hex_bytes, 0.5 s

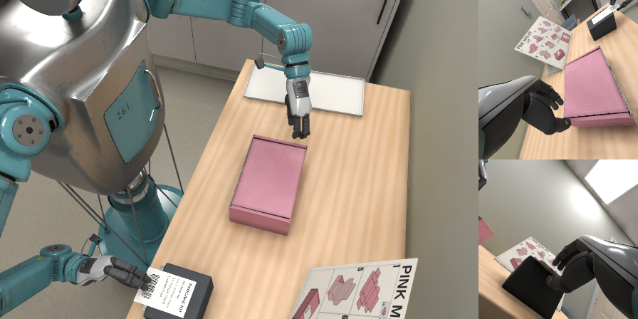R -213 771 225, 88 39 -28, 37 -92 -11, 24, tips 15 28 124, 21 66 125, 4 67 126. L 143 699 608, 2 100 -1, -24 1 97, 30, tips 15 -25 124, 21 -70 125, 4 -69 125. Base. Camera 848, 0 81 58, 100 0 0

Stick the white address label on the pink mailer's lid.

7FD80A814800800800D717FE8358008007D77FF8007B47F3800800800800800800B10800800800800800800800800800800800800
